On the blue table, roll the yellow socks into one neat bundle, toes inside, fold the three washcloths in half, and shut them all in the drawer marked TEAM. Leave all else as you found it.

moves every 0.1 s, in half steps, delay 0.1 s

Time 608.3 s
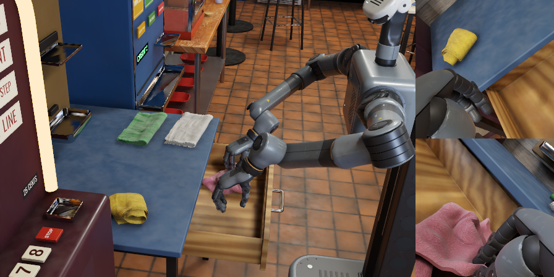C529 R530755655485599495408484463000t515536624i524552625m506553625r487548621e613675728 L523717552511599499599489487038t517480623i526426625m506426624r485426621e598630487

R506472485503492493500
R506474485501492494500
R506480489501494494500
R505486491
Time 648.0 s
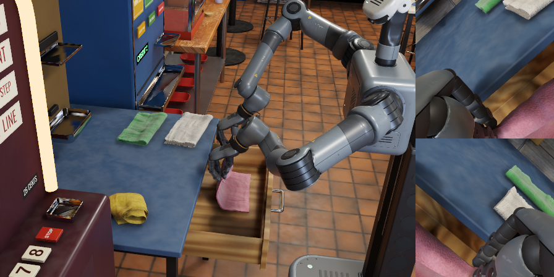C529 R522733660502600500400502508000t515537624i524552625m506552625r487547621e579621711 L516732613502600500597498477000t516464624i524448626m506449625r487452621e559668519

R506524501 L506524501
R506526501500500498500 L506526501500502498500
R508526501499500496500 L508526501499502496500
R508524501499500496500 L508524501497500496500
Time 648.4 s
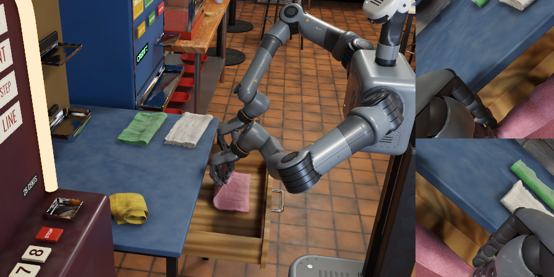C529 R523739660504600500400504508000t515537624i524552625m506552625r487547621e578624710 L518738614504600500597496477000t516464624i524448626m506449625r487452621e559671520

R510524500499500496500 L510524500497500496500e499504506
R514524500499500496500 L514524500499500496500e501504504
R514522500501500496500 L514522500499500496500
R516522499501500494500 L514522498499500494500
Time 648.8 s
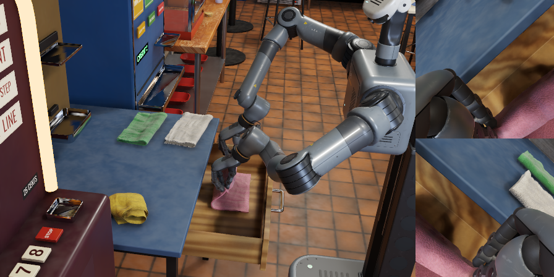C529 R526744661507600499401507508000t515537624i524552625m506552625r487547621e576627710 L520743614507600498597493477000t516464624i524448625m506449625r487452621e560672521

R516522499499500494500 L516522497499500494500
R514522498499500494500 L516522497499500494500
R516520497499500494500 L516520497499500494500
R516518499499500494500 L516518497499500494500
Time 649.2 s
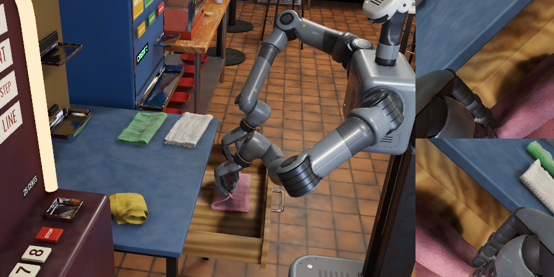C529 R529749660511599499401511508000t515537624i524552625m506552625r487547621e575630709 L523748613511599498597489477000t516464624i524448625m506449625r487452621e560675521

R514514500499500494500 L516516497499500494500
R512512498 L512512498
R510508498500500498500 L508508499498500498500
R506504499 L506504499
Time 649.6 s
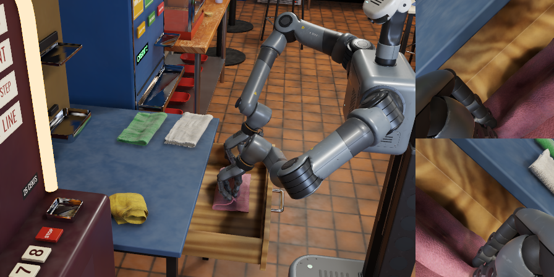C529 R533752660515599499402515508000t515537624i524552625m506552625r487547621e575632709 L527751613515599497596485477000t516464624i524448625m506449625r487452621e561676521

hold
hold
hold
R502502500 L502502500
R504506499 L504506501
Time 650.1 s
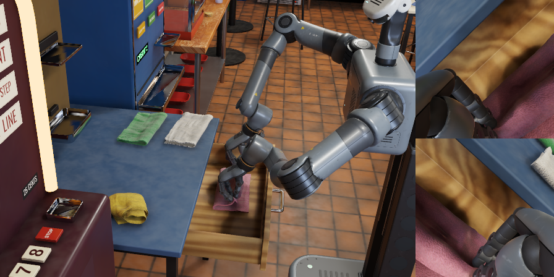C529 R533753660516599499402516508000t515537624i524552625m506552625r487547621e575632709 L527752613515599496596485477000t516464624i524448625m506449625r487452621e561676522

R508510501 L508510501
R510512500 L510514500
R510514500 L512516498
R510518500 L514518498
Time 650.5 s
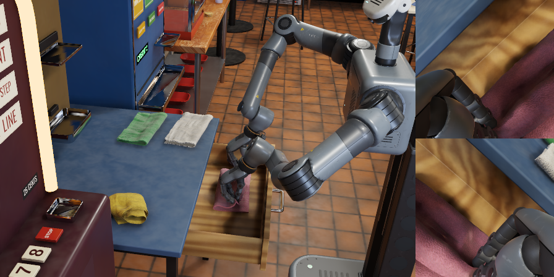C529 R535755660516599498402516508000t515537624i524552625m506552625r487547621e574633709 L529754613515599496596485477000t516464624i524448625m506449625r487452621e562678522

R512518500 L514518498e502504500
R512518498 L512518498
R510516498500500502500 L510516498500500502500
R508516501 L510516498
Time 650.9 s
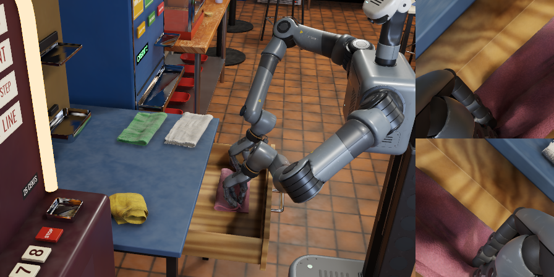C529 R537759660515599498402516508000t515537624i524552625m506552625r487547621e574637709 L532758613515599496596485477000t516464624i524448625m506449625r487452621e563679522

R506512501500500502500 L508512499
R506508499 L506508499500500502500
R504504499 L504504499
hold
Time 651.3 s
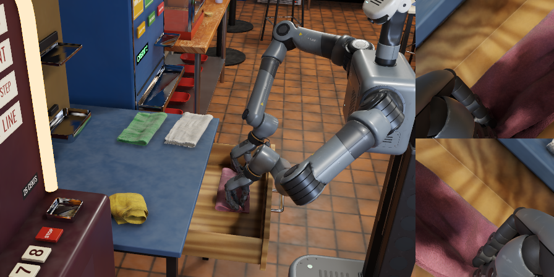C529 R539761660514599499401514508000t515537624i524552625m506552625r487547621e574639709 L533760612513599497596486478000t516464624i524448625m506449625r487452621e564681522

hold
hold
R504502499t506532485i498481491m500492495r500502500 L504502499t505467485i498519491m500509495r500498500
R508504499t503514494i500499499m500504498r499507500 L508504499t502486494i500503497m500496498r499493500
R510504498t502491499i502517501m500518501r498525502 L510504498t501508499i501485500m500486500r498475502
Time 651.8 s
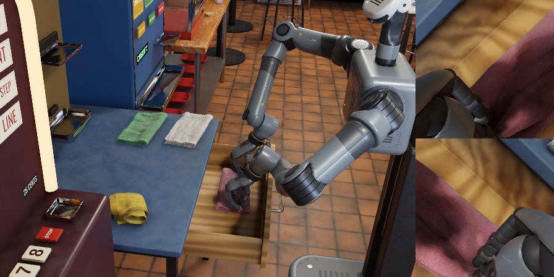C529 R539762660514599499401514508000t515537624i524552625m506553624r487549621e574640710 L534761612513599497596486478000t516463624i524447626m506448625r487450621e564681522

R510502498t502483500i502517500m500522501r498525500 L510504498t500517500i502480500m500482500r498476500
R510500498t501478500i502521498m500519500r498519500 L510502498t500521500i502480499m500485499r498481500
R510500500t500486500i501512498m500509499r499507498 L508502499t500514500i502482498m500482499r499493498
R508500501t500495500i501507499m500504499 L508502499t500505500i501487498m500485499
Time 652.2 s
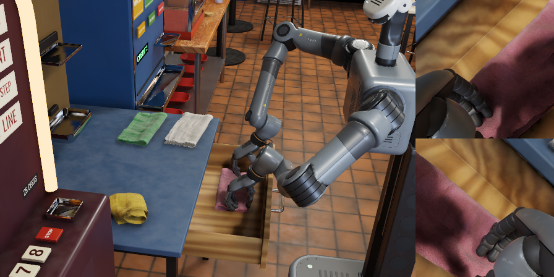C529 R542762659514599499401514508038t517519623i526573624m506574624r485574621e575640710 L536761612513599497597487478036t517481624i526427624m506430624r485426622e565682521

R508500499i500501500m500501500 L508500499i501490499m500488500
R506498499500500498500 L508500499500500498500t500499500m500493500
R506496499499500496500t500501500m500499500 L506498499499500496500i500498501
R504492499499500496500 L502494500499500494500i500501501m500499501
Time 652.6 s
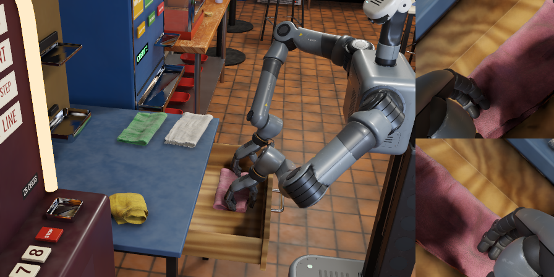C529 R543762659515599499401515508039t517519624i526574624m506575624r485574621e575640710 L537761612514599497596486478046t517481624i527418623m506419623r485426621e565682521

R502490500499500496500 L502492500499500494500i500504501m500502501
R500486500e497482494 L500488500i499505501m500504501
R500482500e500480498 L500482500i499505501m500505501
R498476498 L498474500i500504500m500505500
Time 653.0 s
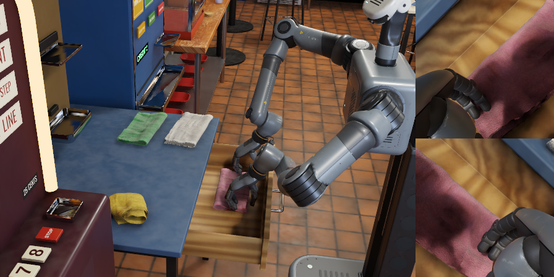C529 R543759659517598498402517508038t517519624i526574624m506575624r485574621e575636710 L538758612517599496596483478042t517481623i526423625m506422624r485426621e565680520

R496470501 L496468503i500503500m500504500
R494464501 L492462503i500502500m500503500
R492456501 L490456502e487476494
R490450502 L488450500500500502500e487472494
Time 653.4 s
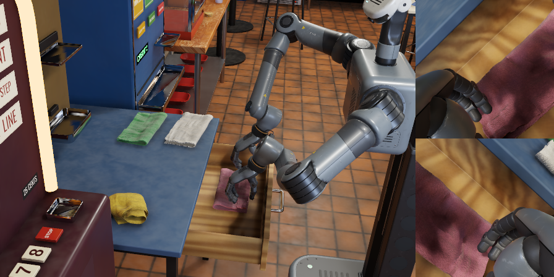C529 R542751659517599498402517508038t517519624i526574624m506575624r485574621e577630711 L536750612517599496596483477038t517481623i526426625m506426625r485426621e563677519

R488446502500500502500 L488446502e489474494
R486442502501500504500 L486442502501500504500e491474493
R486444500501500504500 L485442504501500504500e491476495
R484444501501500504500 L482444503501500504500e491476497
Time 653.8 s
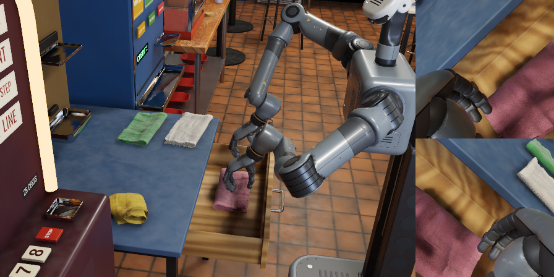C529 R539739660514599498401515508038t517519624i526574624m506575624r485574621e581622713 L533738612514599497596486477038t517481623i526426625m506426625r485426621e561671518

R484448503501500504500 L482448503503500504500e493476495
R482452503501500506500 L484452503503498506500e493478497
R484460503 L486458502
R488470502500500502500 L486470502500500502500
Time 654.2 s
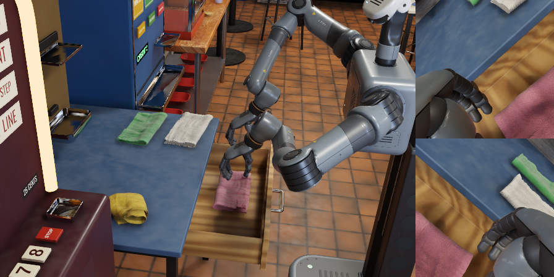C529 R535728660511599499401511508038t517519624i526574624m506575624r485574621e586616714 L530728613511599498597489478038t517481623i526426625m506426625r485426621e559666517

R488478502 L488478502
L492490501
hold
R500500500
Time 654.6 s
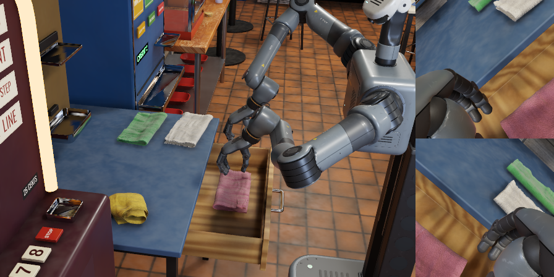C529 R534726660511599499401511509038t517519624i526574624m506575624r485574621e587614715 L528725613510599498597489477038t517481623i526426625m506426625r485426621e559665517

hold
L500498502
R495496509 L495494509
R489490520 L487490520500502502500
R481484533500500502500 L477486534
R477480544500502502500 L471484545500502502500
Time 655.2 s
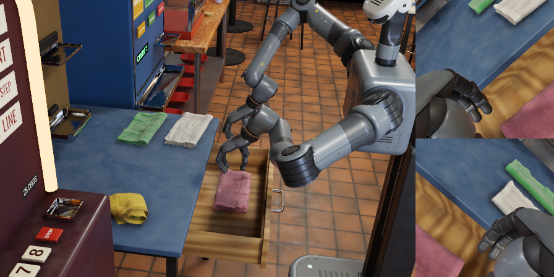C529 R532725662511599499401511508038t517519624i526574624m506575624r485574621e588614715 L527724615510599498597490477038t517481623i526426625m506426625r485426621e558665519

R474480551e535506529 L466482552500504502500
R468480556500500502500 L462482555500504502500
R467482558500500502500 L460482557500504502500
R469486558500502502500e530516524 L463486559500504502500
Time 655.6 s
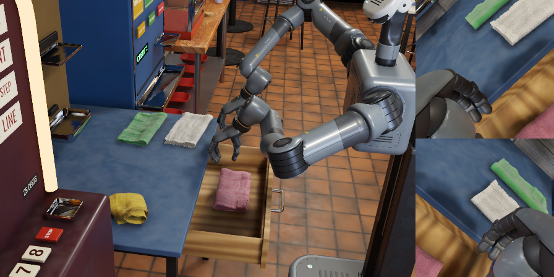C529 R526720673509600499401509509038t517519624i526574624m506575624r485574621e595614721 L520720626509600498596491474038t517481623i526426625m506426625r485426621e552665529

R466488556e526520522 L460490557501504504500e481492556
R467492558500502502500 L460494555e484490553
R466496556 L458494555503504504500
R466500556501500504500 L460498555
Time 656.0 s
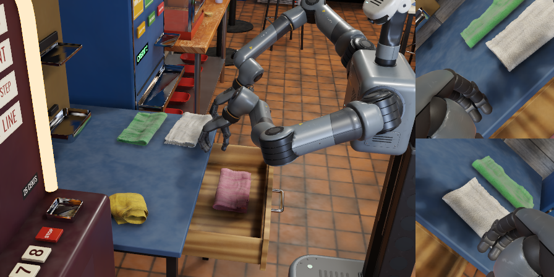C529 R519718685508600499401508510038t517519624i526574624m506575624r485574621e600617724 L511718639507600497596492472038t517481623i526426625m506426625r485426621e548663542

R466502556 L460500557503502504500
R466504556500502502500 L458502557501502504500
R467508558500502502500 L458506557501504504500
R466508556501502504500 L458508555
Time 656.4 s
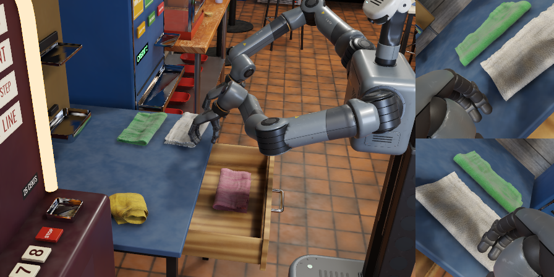C529 R511718699506600499401506511038t517519624i526574624m506575624r485574621e600621726 L501718653506600498595494469038t517481623i526426625m506426625r485426621e547663559

R468510552 L462510551503502504500
R471512545 L467510546
R477510536500500502500 L473508535501502504500
R484508525 L479508524
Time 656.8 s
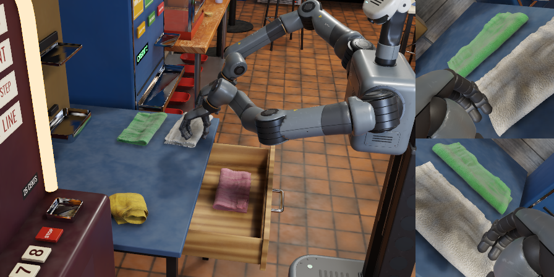C529 R504721710505600500401505511038t517519624i526574624m506575624r485574621e598625726 L494721664505600499594495468038t517481623i526426625m506426625r485426621e549663572

R492504511500502502500 L490504512
L498500502502500502500
hold
hold
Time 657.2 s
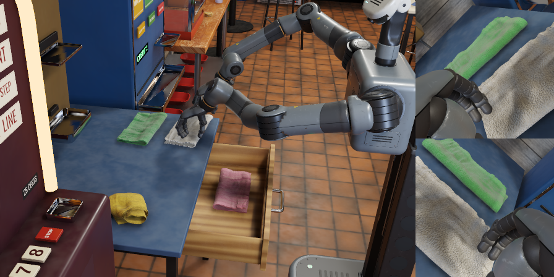C529 R502722712504600500401504512038t517519624i526574624m506575624r485574621e597626726 L492722666503600499594496467038t517481623i526426625m506426625r485426621e549664574

R502504500500500502500 L500504500500500502500
R503510504 L500510502e500498502
R505518503501500504500 L503518504501500504500
R505522503501502506500 L503520506503498506500
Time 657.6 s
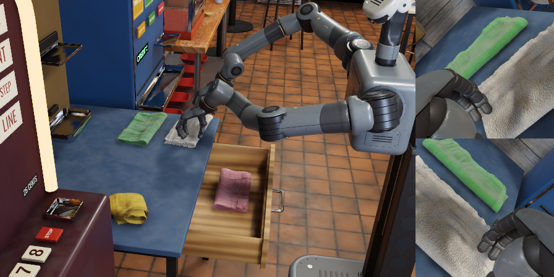C529 R502723712503600500401503512038t517519624i526574624m506575624r485574621e597626726 L492723666503600499594497467038t517481623i526426625m506426625r485426621e549664574

R507524503501502506500 L503524506503498506500
R505522503501502506500 L503522506501498506500
R505520503501500506500 L503518504501500506500
R502512502501500504500 L500512502
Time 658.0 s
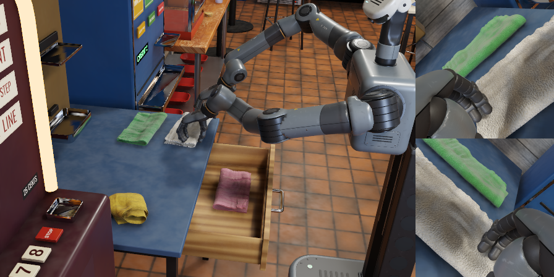C529 R503728713498600501401498514038t517519624i526574624m506575624r485574621e596627726 L492728668498600501595502469038t517481623i526426625m506426625r485426621e551667575

R502506502 L500506500500500502500
hold
hold
hold
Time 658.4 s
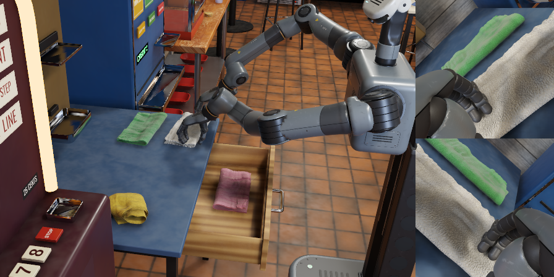C529 R504730714497600501401497514038t517519624i526574624m506575624r485574621e596627726 L492729668497600501595504468038t517481623i526426625m506426625r485426621e551667575

R500500500 L500502500
R500502500 L500504498
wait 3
R500502500 L500502500
R500504500 L500504500
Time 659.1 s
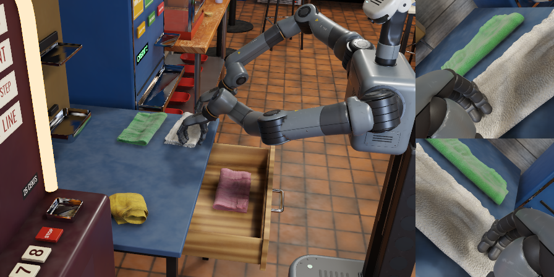C529 R504730714497600501401497514038t517519624i526574624m506575624r485574621e596628726 L492730668497600501595504468038t517481623i526426625m506426625r485426621e551668575

hold
hold
hold
R500502500
R500504500m500499501
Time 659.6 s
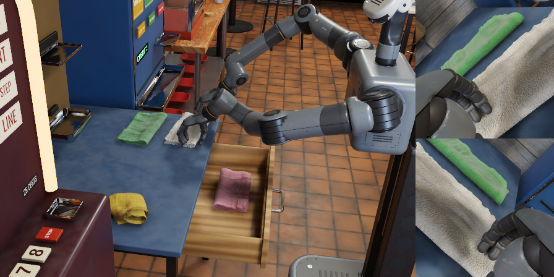C529 R504730714497600501401497514038t517519624i526574624m506575624r485574621e596628726 L492730668496600501595504468038t517481623i526426625m506426624r485426621e551668575

hold
Lm500499500
Ri500500501
hold
R500502500t500503500i500498501m500496500r500498500 Lt500498500i500503500m500502500r500502500
R498502500t500505500i499494500m500494500r500496500 L498502500t500495500i500505500m500504500r500505500
R496502501i499493499m500494499 L496504501m500504500
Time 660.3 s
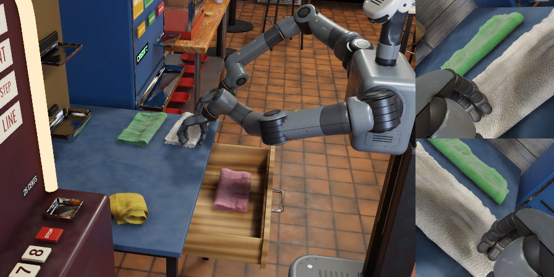C529 R504731714497600501401497514037t517520624i526574625m506574625r485574621e596628726 L492730668496600501595504468038t517480623i526426625m506426624r485426621e551668575

R494504501t500504500i499493499m500494499r500496500 L494504501t500496500i500505500m500504500r500504500
R494504501t500504500i499494500m500494500r500496500 L494504501t500496500i500505500m500504500r500504500
R494502501t500504500r500496500 L494504501t500496500i500505500m500504500r500504500
R494502501t500504500i500495500m500495500r500496500 L494504501t500496500i500505500m500504501r500504500
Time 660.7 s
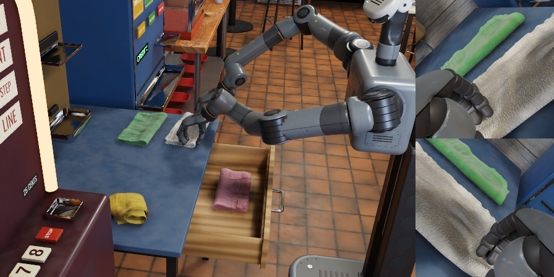C529 R502731714497600501401497513023t517526624i525566625m506565625r486568621e595629726 L491730668496600501595504468026t517475624i525432625m506432624r486432621e551668576

R494502501t500504500i499494500m500495500r500496500 L494504501t500496500i500505500m500504501r500504500
R494502501t500504500i499494500m500495500r500496500 L494504501t500496500i499505500m500504500r500504500
R494502501t500505500i499494500m500495500r500496500 L494504501t500496500i499506500m500505500r500504500
R494502503t500505500i499493500m500495500r500496500 L492504501t500495500i499506500m500505500r500504500
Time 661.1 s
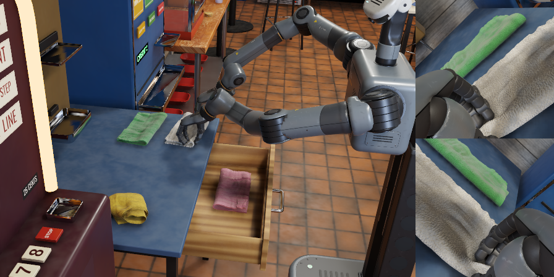C529 R501731714497600501401497514014t517529624i525561625m506561625r486564621e594629725 L490730668496600501595504468019t517472624i525436625m506436625r486437621e551668577

R494504503t500505500i499493499m500495500r500496500 L492504501t500495500i499506500m500505500r500504500
R494504503t499505500i499492499m500495500r500496500 L494504501t500494500i499507500m500505500r500505500
R494502503t499506500i499492499m500494500r500496500 L494504499t500494499i499507499m500505500r500505500
Rt500508499m500494499r500496500 L492504499t500493499i499508499m500505500r500505500
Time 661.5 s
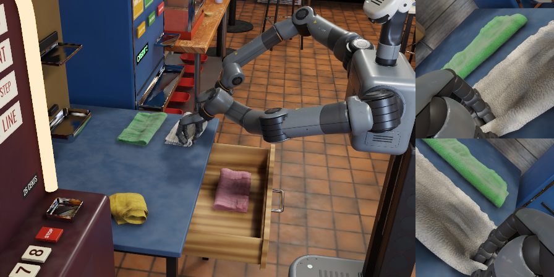C529 R500731714497600501401497514005t517532625i524554626m506555625r486558621e593630725 L489730669496600501595504468008t517467624i524443626m506442625r486442621e552667578

R498504502t500503499m500494499r500496500 L494504499t500493499i499508498m500505500r500505500
R498504502t501513497i499493498m500496498r501493500 Lt500498499i499507498m500506499r500505500
Rt502526491i499487495m500493496r501492500 Li500503499m500506499r500505500
R500502502t504538484i498481491m500490494 L498502498t499495499m500502499r500505500
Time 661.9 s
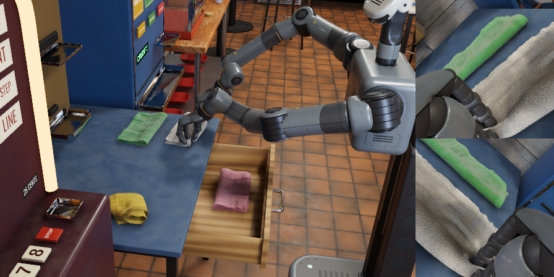C529 R499730714497600501401497514003t517532625i524551625m506552625r487552621e593630725 L488730669497600501595504468005t517468625i524448625m506446625r487448621e552667579

Rt505539482i498478490m500489494 Lt501482495i499508497m500504498
Lt503470489i499515494m500507496
Lt504462482i498520490m500510494
Rt505538482i498478489 Lt504464483i498521490
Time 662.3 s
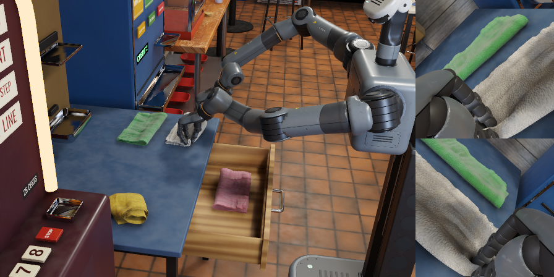C529 R499730714497600501401497514001t517534625i524551625m506552625r487548621e593630725 L488730669497600501595504468001t518465624i524448625m506448624r487452621e552667579

hold
Lm500509496
Ri498477489
R498498502 L497498496t504465483i498522490
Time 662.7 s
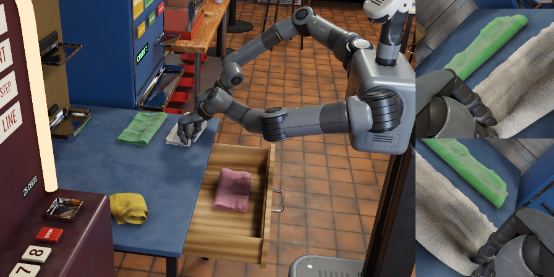C529 R500730714497600501401497514001t517535625i524552625m506552625r487548621e593630725 L488730669497600501595504468000t518464624i524448625m506448624r487452621e552667579

R496492501 L495494497
R496486501 L493488497
R496480501 L494482499t504464483m500509495
R494476499 L494476499
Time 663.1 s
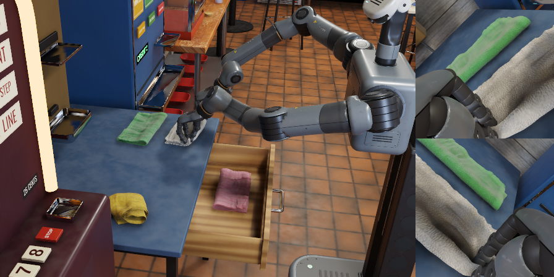C529 R499728714497600501401497514001t517535625i524552625m506552625r487547621e594629725 L487727669497600501595503469000t517464624i524448625m506448624r487452621e551666579

R494472499 L494472499
R494472499 L494472499
R494474499 L494474499i498523489m500510495e493482497
R494476499 L494476499e493482497
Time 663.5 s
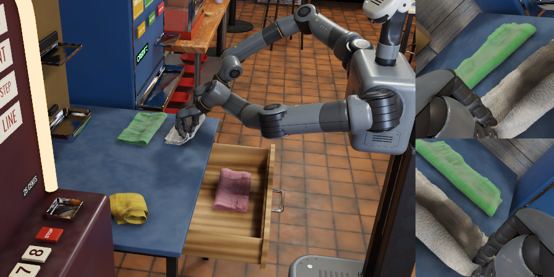C529 R497722714497600501401497514001t517535625i524552625m506552625r487547621e596627726 L486722669497600501595503468000t517464624i524448625m506448624r487452621e550663578

R494478501 L496478501
R496482501 L498482500
R498488500 L498488498
R500494500 L498494498
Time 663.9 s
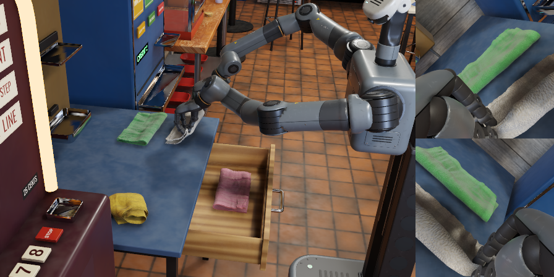C529 R496719714497600501401497514001t517535625i524552625m506552625r487547621e596627726 L485718669497600501595503468000t517464624i524448625m506448624r487452621e550661578

R500498500
hold
hold
R496492501 L496490501
R490482500 L490480500
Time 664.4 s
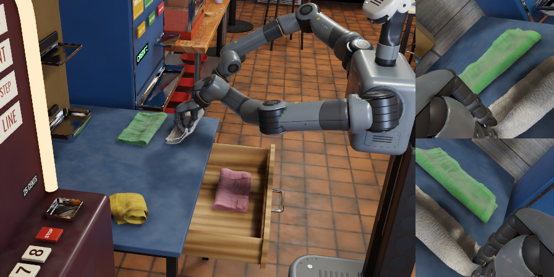C529 R496718714497600501401497514001t517535625i524552625m506552625r487547621e597626726 L484717669497600501595503468000t517464624i524448625m506448624r487452621e550661578

R486472500500500502500 L486470500502498502500
R486464498 L486464498
R487460496500500502500 L487462494500500502500
R489460494 L491462493
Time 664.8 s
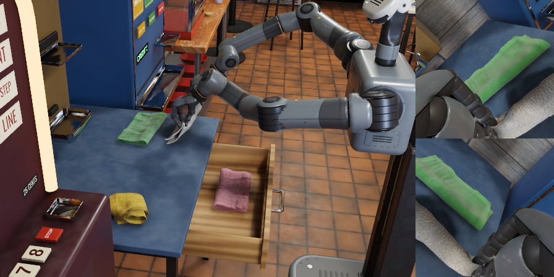C529 R493712714496600501401496514001t517535625i524552625m506552625r487547621e597626726 L482711669496600502595504469000t517464624i524448625m506448624r487452621e549659578

R492464489500498502500 L496462488500500502500
R499466484e506480497 L501464482500498502500
R506468473500498502500 L508468472500496502500
R508468464500498502500 L514472463e486486452
